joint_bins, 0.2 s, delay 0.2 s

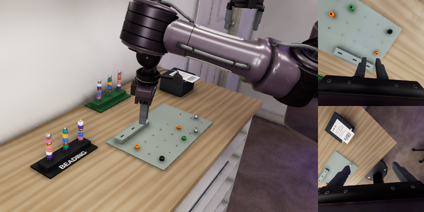R joints 139 23 -136 77 -80 47 155, 555 -229 1209, 0 0 -100, -43 -90 0, 110. L joints 110 51 -119 103 -74 9 3, 479 267 988, 0 0 -100, -68 73 0, 23. Torso joints 785. Base. Camera -205 831 1509, 65 -59 -47, -62 -77 11

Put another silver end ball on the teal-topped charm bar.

128 128 128 127 127 129 127 255 122 103 132 130 132 126 224 54 127 128 128 128
